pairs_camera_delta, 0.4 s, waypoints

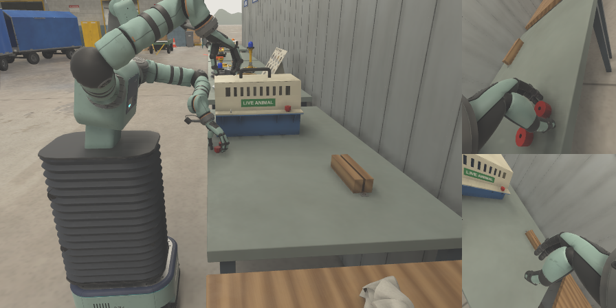R -17 -234 930, 2 93 37, 93 -15 33, 33, tips 12 16 104, 18 62 105, 3 62 105. L -57 -23 1383, 2 93 36, -86 -17 49, 42, tips 13 -12 105, 18 -66 106, 3 -66 105. Base. Camera 507, -2 -93 -37

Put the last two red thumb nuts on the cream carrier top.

R: position x=+0 y=+0 z=+0 rotation rx=-0.1 ry=+0.0 rz=+0.0 thumb thumb_x=+0 thumb_y=+0 thumb_z=+0 index index_x=-1 index_y=+0 index_z=+0 | L: position x=+0 y=+0 z=+0 grip=-15 thumb thumb_x=+0 thumb_y=-8 thumb_z=+0 index index_x=+0 index_y=+8 index_z=+0 middle middle_x=+0 middle_y=+7 middle_z=+0 | base forward=+0 left=+0 turn_left=+0.0
